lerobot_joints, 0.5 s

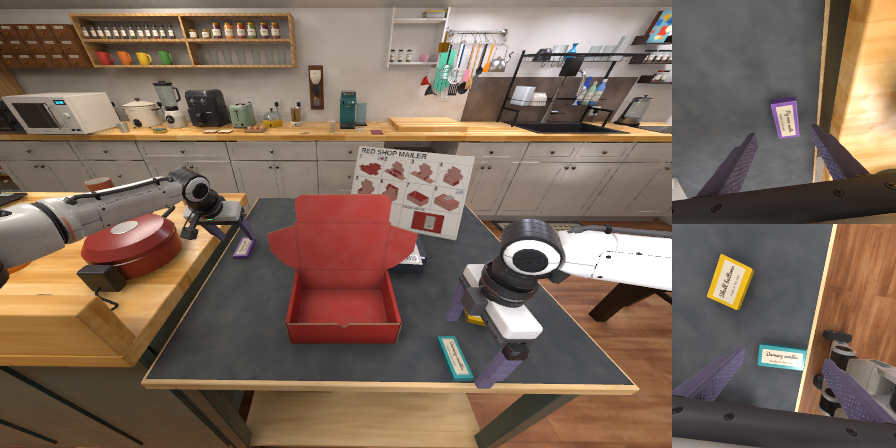R joints 104 60 -113 118 91 -77 -33, 393 -264 60, -1 0 -100, -100 0 1, 119. L joints 91 36 -101 59 84 -57 28, 717 310 90, 47 0 -88, -1 100 -1, 82. Torso joints 393. Base. Head 0 34. Camera 159 -1 518, 82 0 -57, 0 -100 0
{"right_j1.pos": 103.6, "right_j2.pos": 59.6, "right_j3.pos": -113.4, "right_j4.pos": 118.4, "right_j5.pos": 90.9, "right_j6.pos": -76.7, "right_j7.pos": -32.8, "right_grip.pos": 93, "left_j1.pos": 91.4, "left_j2.pos": 35.8, "left_j3.pos": -100.6, "left_j4.pos": 59.0, "left_j5.pos": 83.5, "left_j6.pos": -56.6, "left_j7.pos": 28.0, "left_grip.pos": 64, "t1.pos": 392.6, "forward.pos": 0.0, "left.pos": 0.0, "turn_left.pos": 0.0, "pan.pos": -0.1, "tilt.pos": 34.4}

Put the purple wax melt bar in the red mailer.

{"right_j1.pos": 103.5, "right_j2.pos": 59.7, "right_j3.pos": -113.5, "right_j4.pos": 118.4, "right_j5.pos": 90.7, "right_j6.pos": -76.6, "right_j7.pos": -33.1, "right_grip.pos": 93, "left_j1.pos": 87.7, "left_j2.pos": 31.5, "left_j3.pos": -99.5, "left_j4.pos": 50.8, "left_j5.pos": 83.4, "left_j6.pos": -54.3, "left_j7.pos": 24.9, "left_grip.pos": 64, "t1.pos": 392.9, "forward.pos": 0.0, "left.pos": -0.1, "turn_left.pos": 0.0, "pan.pos": -0.1, "tilt.pos": 34.4}
